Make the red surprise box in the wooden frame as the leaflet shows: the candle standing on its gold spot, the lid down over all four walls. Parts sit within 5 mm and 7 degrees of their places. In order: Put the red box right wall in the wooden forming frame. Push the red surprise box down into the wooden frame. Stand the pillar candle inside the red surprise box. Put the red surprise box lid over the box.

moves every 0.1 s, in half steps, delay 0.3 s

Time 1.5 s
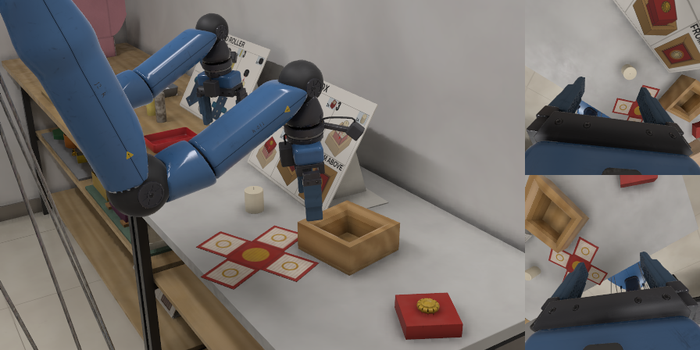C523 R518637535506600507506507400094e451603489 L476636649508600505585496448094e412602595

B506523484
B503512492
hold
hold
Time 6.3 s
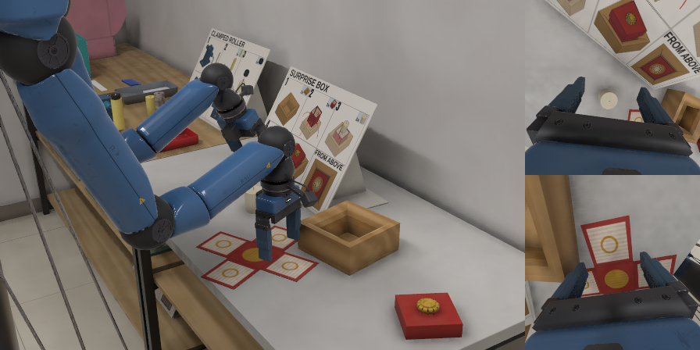C523 R504681571500600500442500419094e446633517 L493660648536591519577482439094e407639604

R500502500
hold
hold
hold
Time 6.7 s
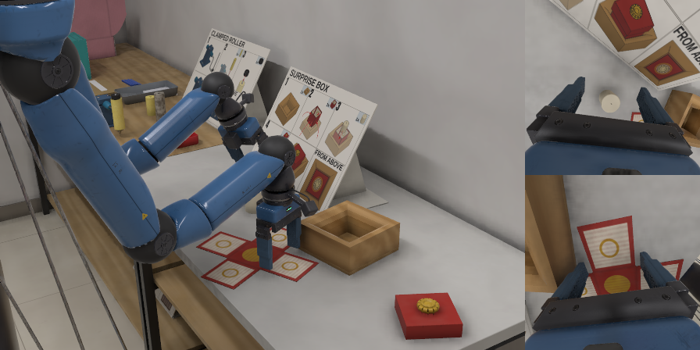C523 R504685571500600500442500419094e447640517 L493663648536591519577482439094e408646605

R499508502
R501516503499500502500
R499518502
R500516500
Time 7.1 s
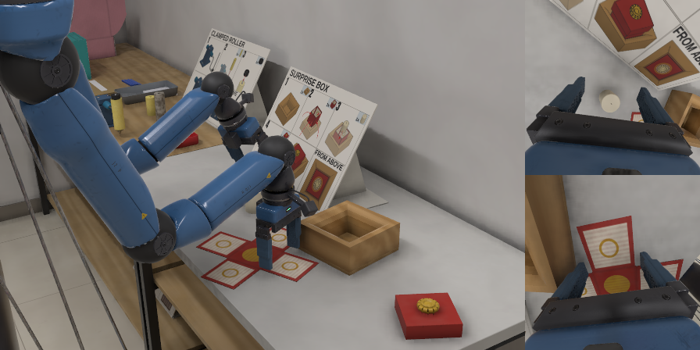C523 R504685571500600500442500419094e447640517 L493663648536591519577482439094e408646605

R500514500
R500510500
hold
hold
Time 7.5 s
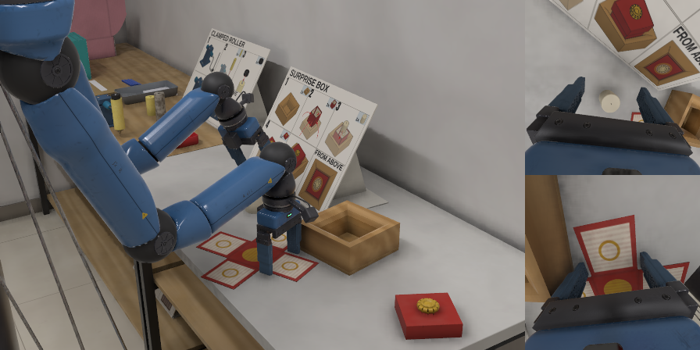C523 R504689572499600500442499419094e447640517 L493664648536591519577482439094e408646605

hold
R498504499500500500489
hold
hold
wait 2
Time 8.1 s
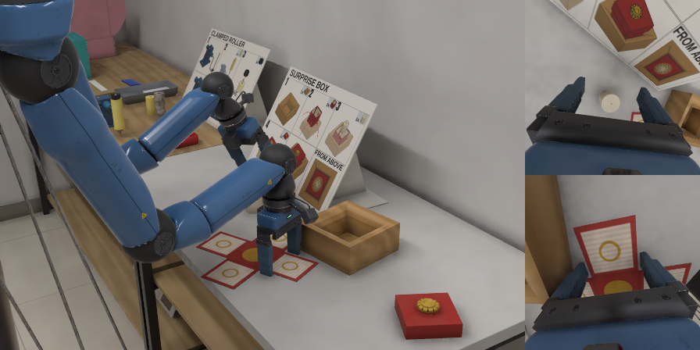C523 R504689572500600500442500419094e446640517 L493664648536591519577482439094e408646605

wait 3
R492488498500502500500
R485470499500504500500
R483442502504506497500
R487420502506508494500 L499500497500502500481
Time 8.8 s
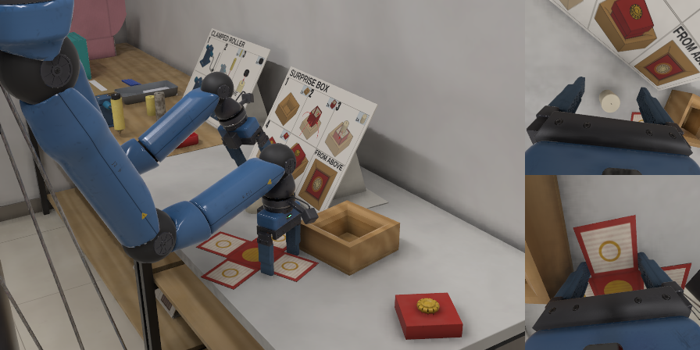C523 R504689572500600500442500419086e447640517 L493664648536591519577482439094e408646605

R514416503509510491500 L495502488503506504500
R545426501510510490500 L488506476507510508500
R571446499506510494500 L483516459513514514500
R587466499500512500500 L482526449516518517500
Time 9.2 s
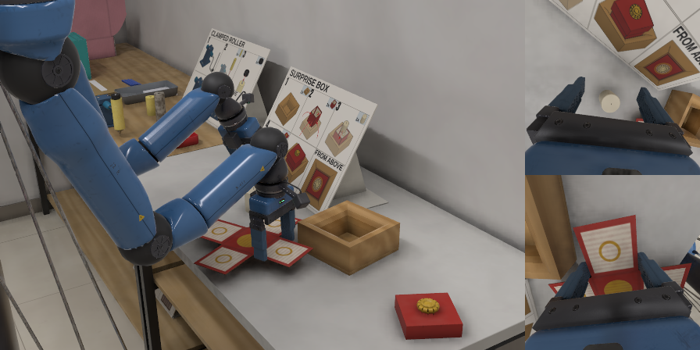C523 R501678572503600502438504421086e445641517 L493664648537591519577482439094e408646605

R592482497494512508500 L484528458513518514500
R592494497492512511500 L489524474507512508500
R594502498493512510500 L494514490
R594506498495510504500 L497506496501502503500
